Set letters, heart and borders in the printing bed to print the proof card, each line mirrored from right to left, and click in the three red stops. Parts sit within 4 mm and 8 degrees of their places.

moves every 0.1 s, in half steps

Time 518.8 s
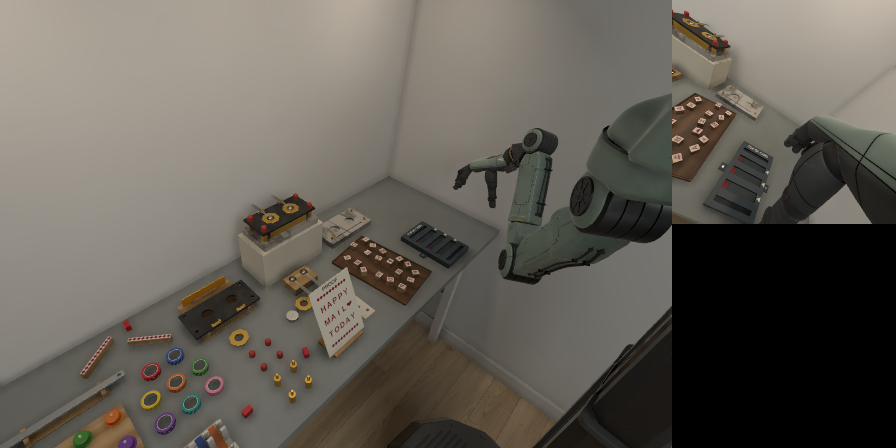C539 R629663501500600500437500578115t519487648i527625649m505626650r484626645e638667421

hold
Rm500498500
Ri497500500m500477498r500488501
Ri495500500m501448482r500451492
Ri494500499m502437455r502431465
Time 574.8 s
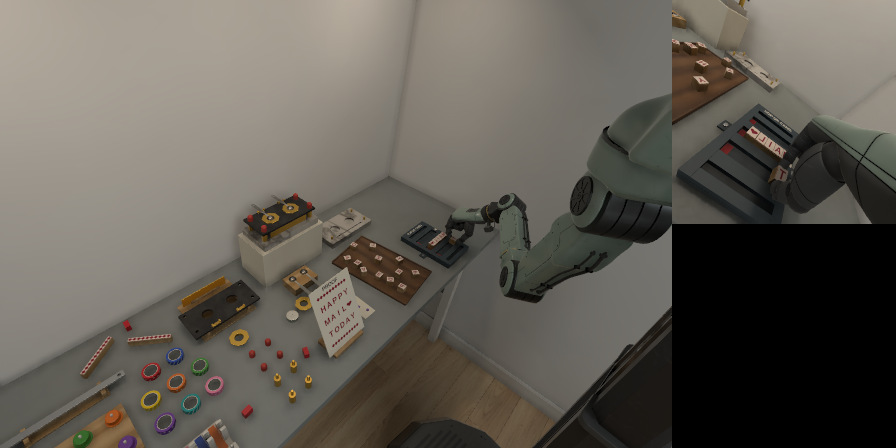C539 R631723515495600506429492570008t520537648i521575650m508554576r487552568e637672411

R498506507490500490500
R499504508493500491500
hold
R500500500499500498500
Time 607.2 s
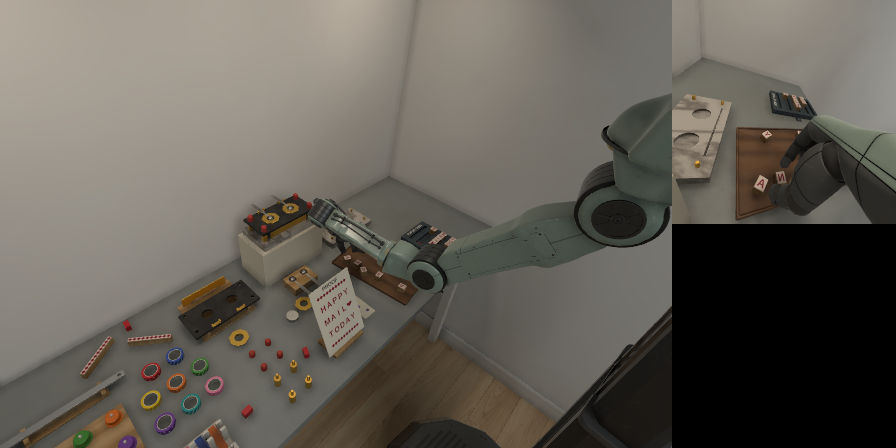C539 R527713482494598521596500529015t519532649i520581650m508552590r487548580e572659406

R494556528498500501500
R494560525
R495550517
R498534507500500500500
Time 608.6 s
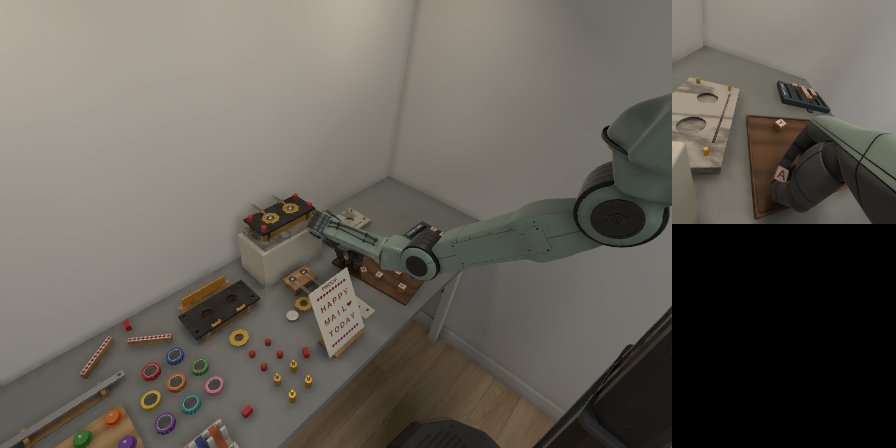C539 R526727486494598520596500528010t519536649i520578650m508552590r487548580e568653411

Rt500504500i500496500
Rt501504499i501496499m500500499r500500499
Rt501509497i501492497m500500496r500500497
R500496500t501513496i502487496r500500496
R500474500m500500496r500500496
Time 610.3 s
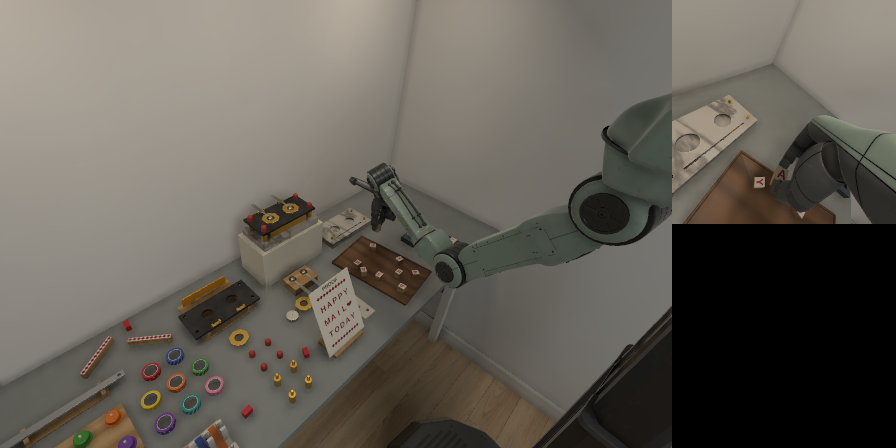C539 R554702505487598487555518581008t519538648i521576650m509554576r486552567e593665416

R571504541491450507500
R571504538493448508500
R573504537495448509500
R573504537496450508500
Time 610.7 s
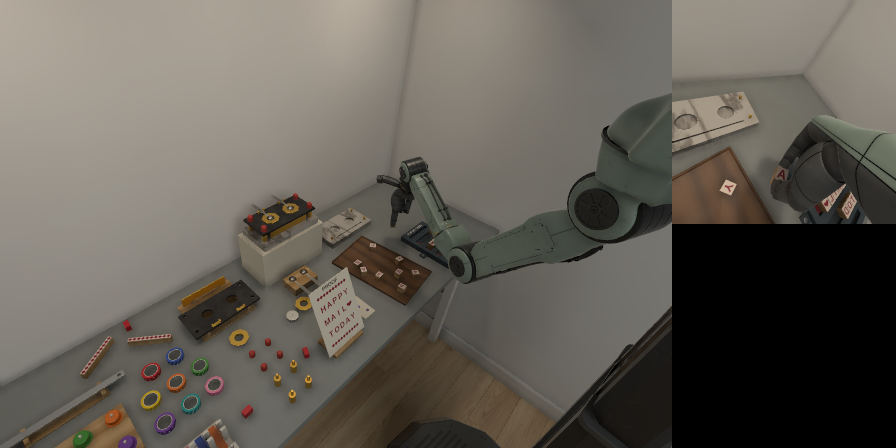C539 R568703513488597477523525594008t519538648i521576650m509554576r486552567e605666421

R571504535499450508500
R572506532500450510500
R574506528502450512500
R574504528504450512500
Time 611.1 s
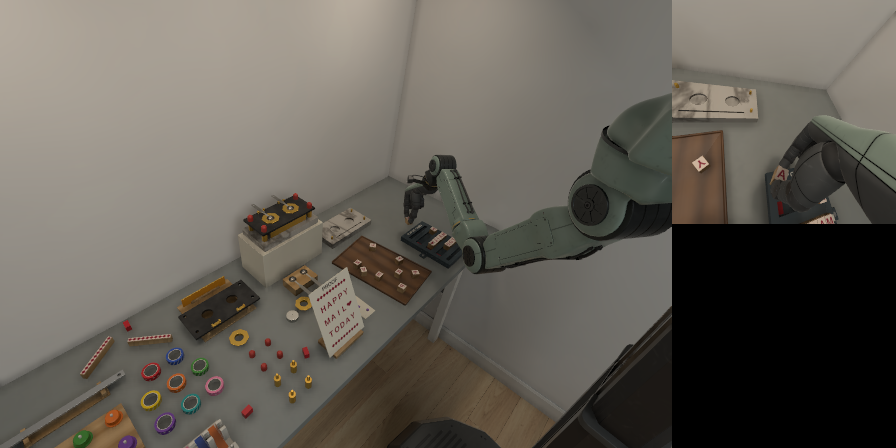C539 R586704521492596472480526594008t519538648i521576650m509554576r486552567e615663427

R574506525507452512500
R573508524507452512500
R570510521509454511500
R566522519510458510500
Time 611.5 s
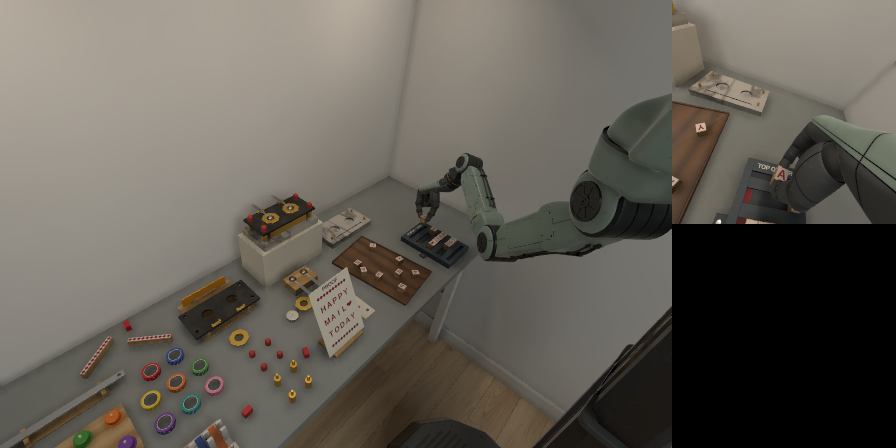C539 R600706525493596473449520584008t519538648i521576650m509554576r486552567e626659434

R561538515510462510500
R542548510508474507500
R518552503504488502500
R503538500
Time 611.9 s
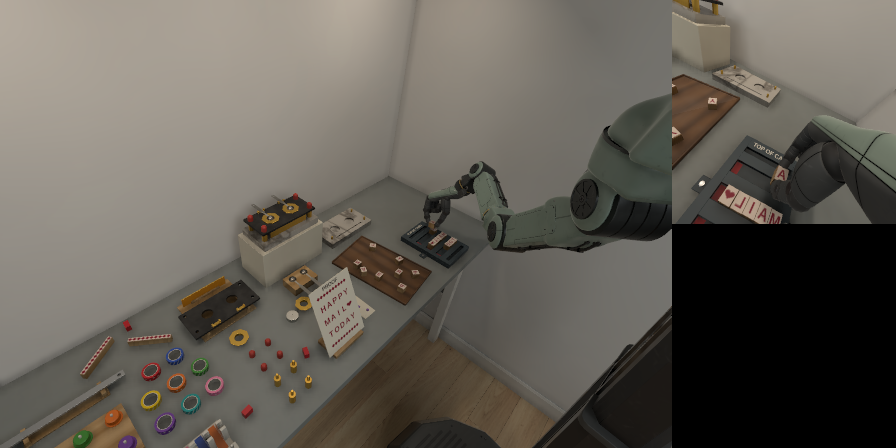C539 R611715529493597477429511570008t519538648i521576650m509554576r486552567e632654438

R497514500
hold
R500500500501500502500
hold
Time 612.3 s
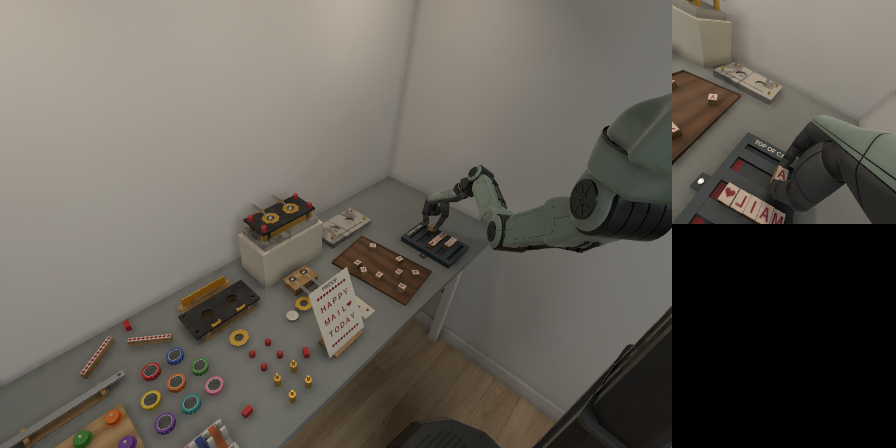C539 R611718528493597478429510569008t519538648i521576650m509554576r486552567e632654438

R500500500500500500500
hold
Rt502513497
hold
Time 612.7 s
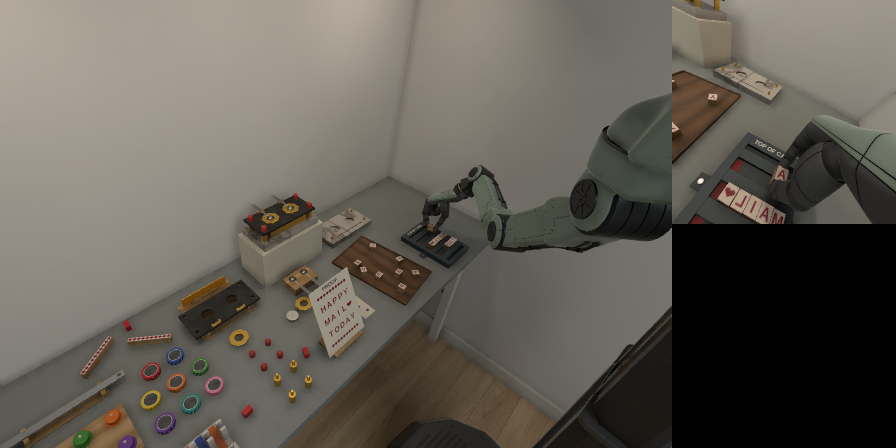C539 R611718528493597478429511569008t519538648i521576650m509554576r486552567e632654438

R502512499500502497500
R500528497502506496500
R499528496
R499516498502502499500
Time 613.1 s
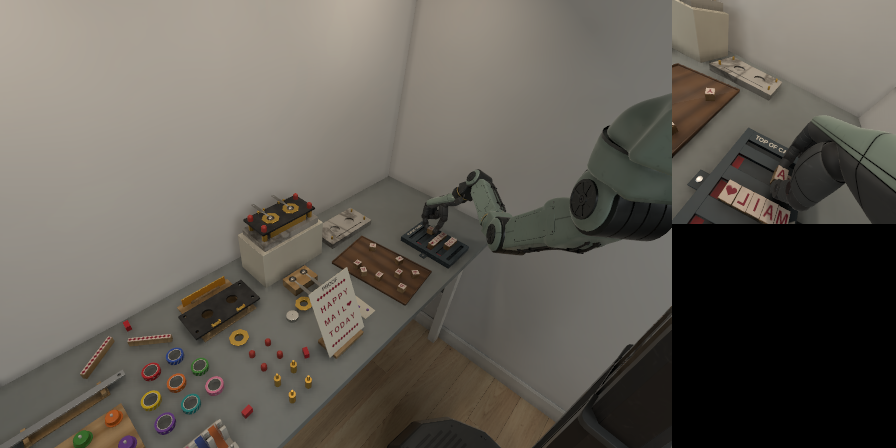C539 R611722528494597479431511571008t520538649i521576650m509554576r486552567e631656437

R498506501
R497502502
R498502501502500503500
R502504499508500507500
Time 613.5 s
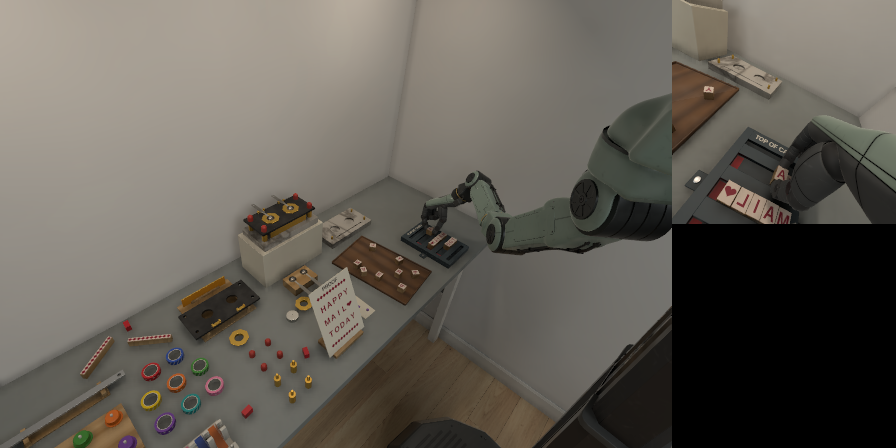C539 R611723528493598480431510572008t520538649i521576650m509554576r486552567e631656437

R506506498510500510500
R507506499510500510500
R504504499
hold
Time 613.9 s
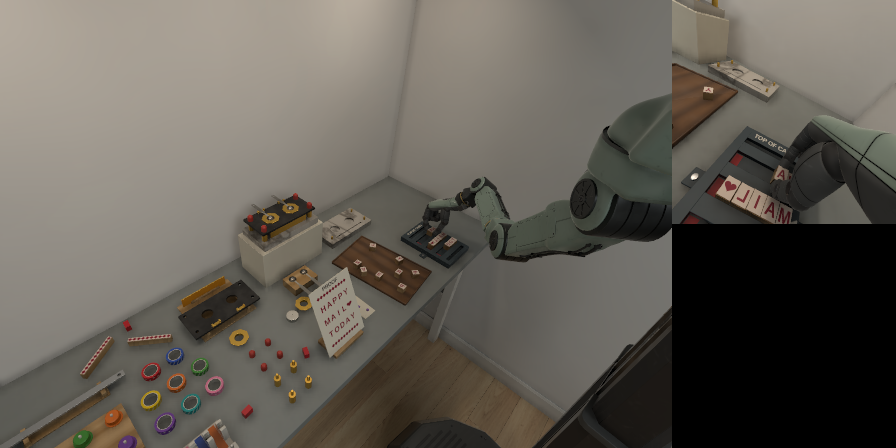C539 R612725528488598486430502572008t520538649i521576650m509554576r486552567e633659433

hold
hold
hold
R500502500t501508498i501492498
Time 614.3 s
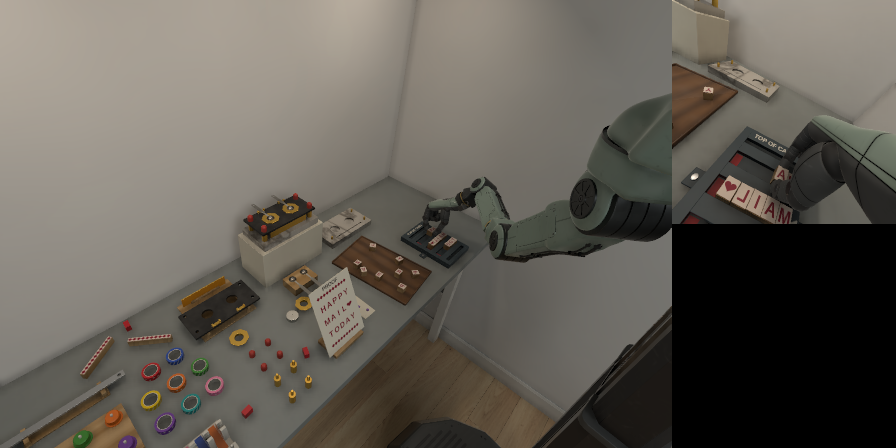C539 R612725528488598486430502572008t520538649i521576650m509554576r486552567e633659433

Rt500502500i500498500
R500502500501500502500t500499500i500501500
R500500500
Rt500499500i500501500
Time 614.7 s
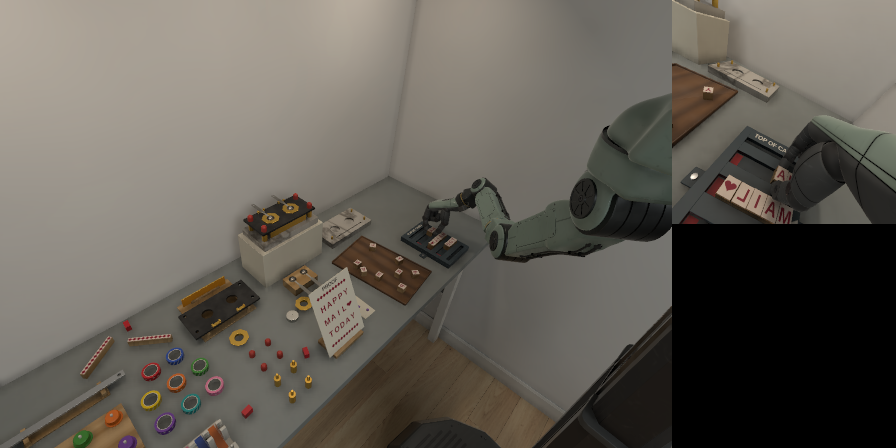C539 R612725528487598486430501572011t519536649i521577650m509554576r486552567e633659433

Ri500501500
Rt500498500i499502500
Ri500502500
Rt500497500m500499502r500499502
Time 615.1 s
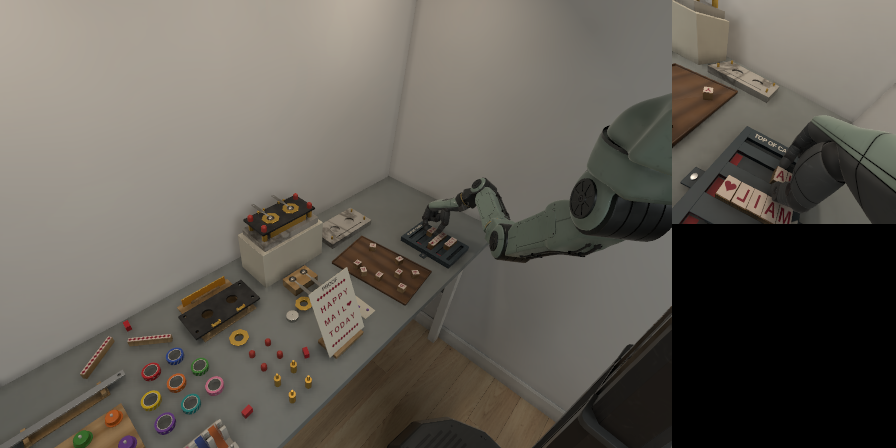C539 R612725528487598486430501572013t519534649i520579650m509554576r486552567e633659433

Rm500499506r500498506
Rm500499508r500499506
R500494500r500498505
R500472500t501498500
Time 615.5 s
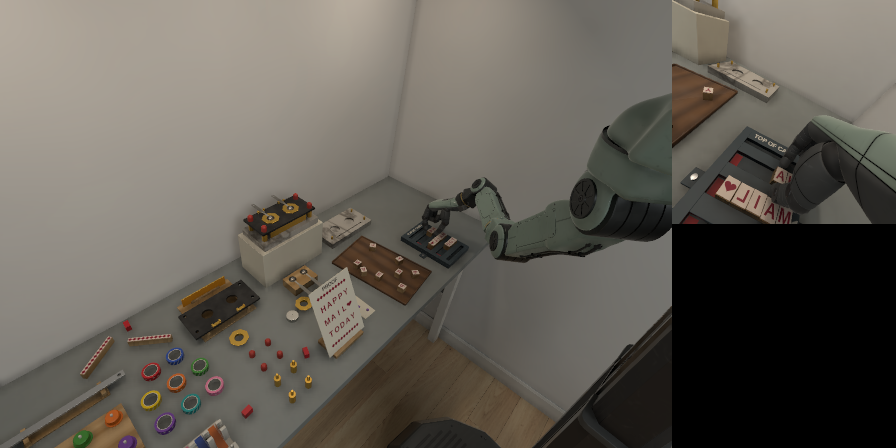C539 R612725528487598486430501572014t519533649i521580650m509553583r487550573e633659433

R498448494500498500500m500500502r500499502
R490428477502488499500m499500503r500500503
R477424455504476499500r500500503
R463446425507464499500m500500503r500500503
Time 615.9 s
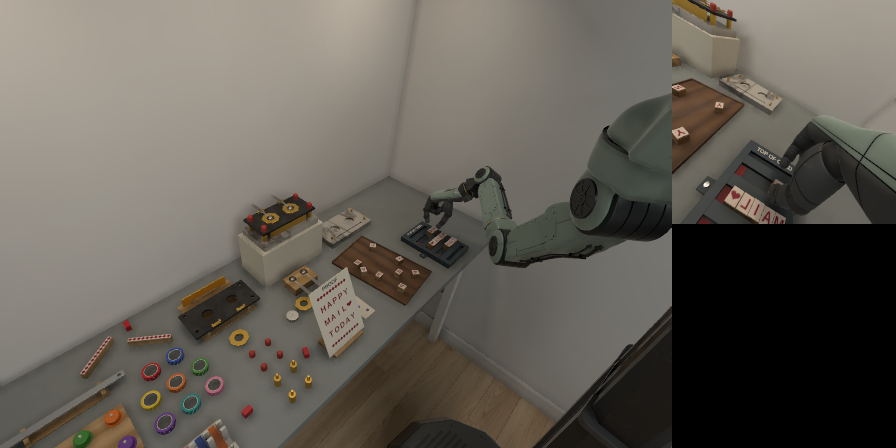C539 R610712525489599487426500568016t520532649i521580650m508553586r487549577e632662429

R452476401508452497500
R446498390508448497500m500500502
R446508390508446497500
R447512389509446498500
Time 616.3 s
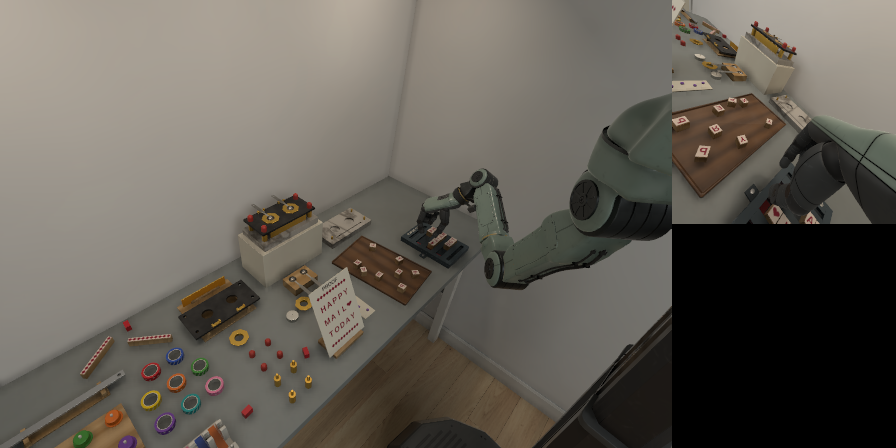C539 R599708501496600493406499534015t520532649i521580650m508552589r487549579e627671416

R448514390507448499500t499500500
R452516398506452498500
R456514410506456498500
R467512429504466499500
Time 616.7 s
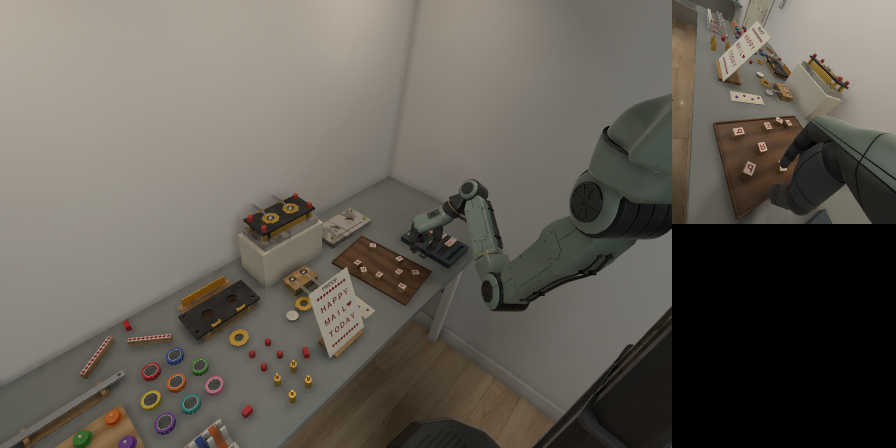C539 R590710481500600498400500502015t519532649i521580650m508552589r487549579e623676403

R478510453503478500500
R490508477500488500500
hold
hold
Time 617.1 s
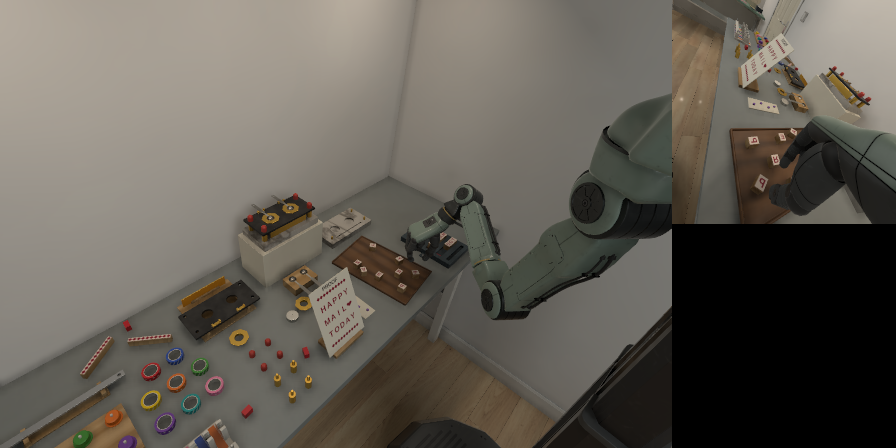C539 R586712473500600501401500488015t519532649i521580650m508552589r487549579e622678399

hold
hold
R499528493
R501556489
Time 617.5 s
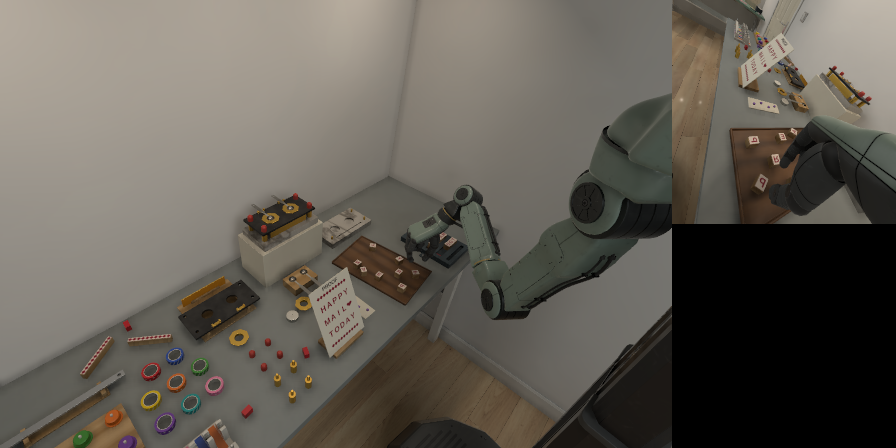C539 R586715473500600500401500488015t519532649i521580650m508552589r487549579e622678399

R501562489
R501550494
R500536497
R500520500
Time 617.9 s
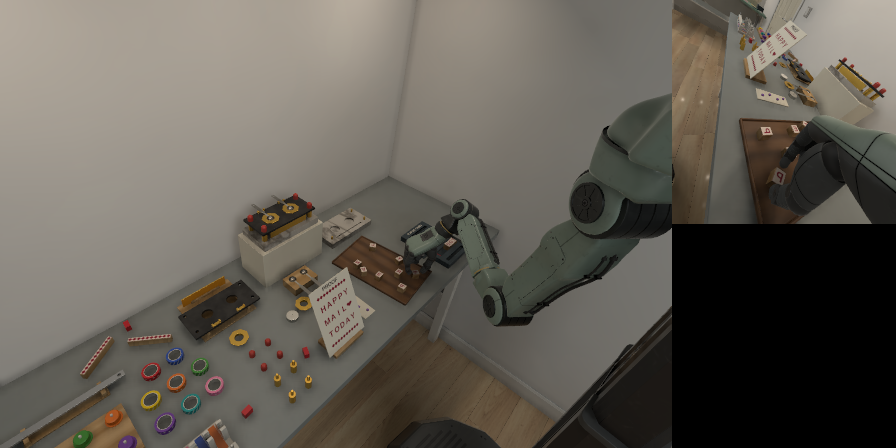C539 R586726471500600500401500487015t519532649i521580650m508552589r487549579e623679395

R500508500
hold
hold
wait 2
Rt500504500i500497500
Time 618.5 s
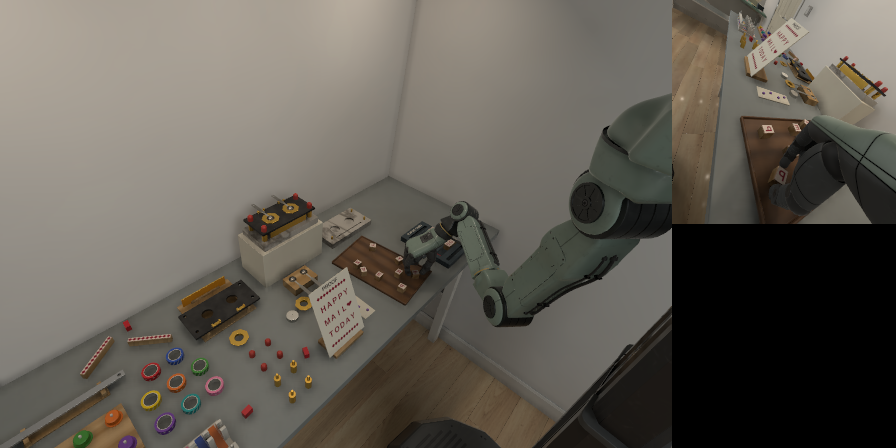C539 R586727471500600500401500488015t519532649i521580650m508552589r487549579e623679395

R500502500t500505500i500495500
Rt500505500i500495500
Rt500505500i500495500
Rt500503499i500497499
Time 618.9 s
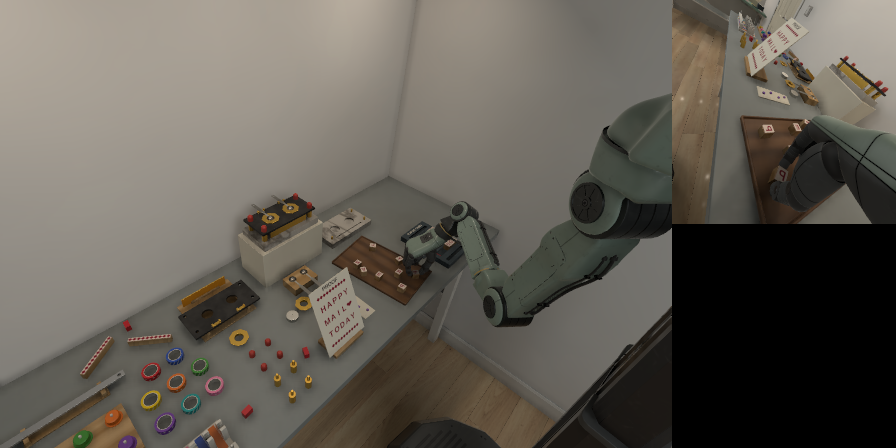C539 R586727471500600500401500488009t519536649i521576651m508552589r487549579e623679395

Rt501508497i501492497m500500498r500500498
Rt501513496i502487496m500500496r500500496
R500496500t502514496i502487496
R499476498500498500500m500500496r500500497
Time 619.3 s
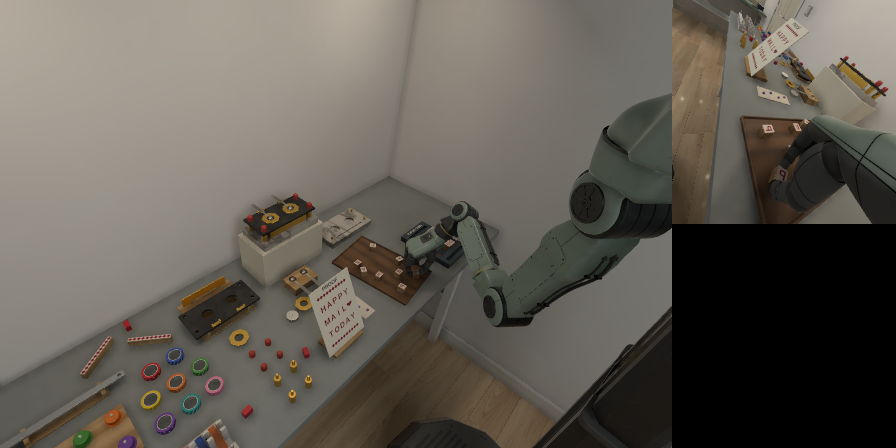C539 R586727471500600500401500488008t519537648i521575650m508553586r487549576e623679395

R501450502500500500500m500500496r500500497
R507424518501508502500m500500496r500500497
R517412538502520503500m500500496r500501497
R529432569501536504500m500500496r500501497
